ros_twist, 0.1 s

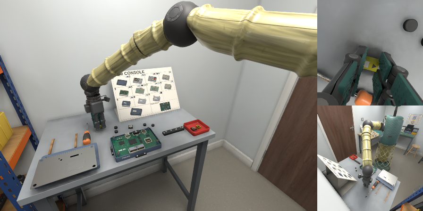R 985 -196 32, 0 -1 -100, -98 20 0, 21. Base. Camera 329 110 472, 57 -70 -44, -77 -63 1

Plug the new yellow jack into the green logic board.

twist: {linear: {x: -0.009, y: -0.007, z: 0.117}, angular: {x: 0.00, y: 0.00, z: 0.22}}
gripper: {position: 0.000}
cmd_vel: {linear: {x: 0.000, y: 0.000}, angular: {z: 0.00}}
